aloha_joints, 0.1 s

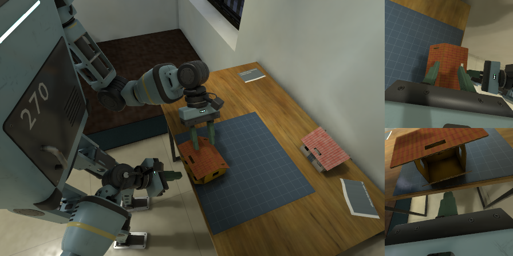R joints 22 28 -74 111 -29 -60 -111, 332 -37 774, 74 27 -61, 34 -94 0, 0. L joints 26 -6 -17 105 28 -101 141, 421 10 901, 13 -55 -83, -93 -36 9, 44. Torso joints 505. Base. Camera 363 -324 1416, 4 61 -79, 100 -6 1
[0.452, -0.107, -0.300, 1.841, 0.492, -1.763, 2.464, 0.40, 0.385, 0.490, -1.292, 1.930, -0.511, -1.045, -1.936, 0.00, 0.505, 0.000, 0.000, 0.000]

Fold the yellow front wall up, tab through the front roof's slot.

[0.416, -0.094, -0.307, 1.813, 0.470, -1.682, 2.472, 0.40, 0.389, 0.491, -1.293, 1.929, -0.506, -1.042, -1.940, 0.00, 0.505, 0.000, 0.000, 0.000]
